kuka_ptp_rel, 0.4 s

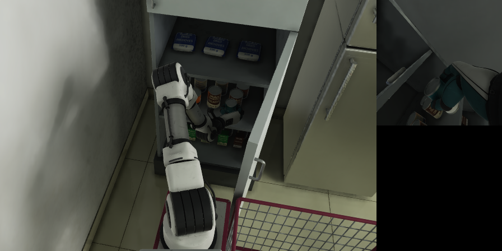R joints 67 70 -25 108 39 -59 97, 196 -803 769, 12 -96 -27, -99 -13 0, 47, tips 14 15 124, 21 76 125, 4 77 125, -13 77 122. Camera 223 334 1880, 10 -66 -75, -98 -18 3

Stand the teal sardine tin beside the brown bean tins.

PTP_REL {A1 2.07, A2 9.80, A3 1.84, A4 -7.87, A5 -2.08, A6 -1.68, A7 1.00}
GRIP(31.5)
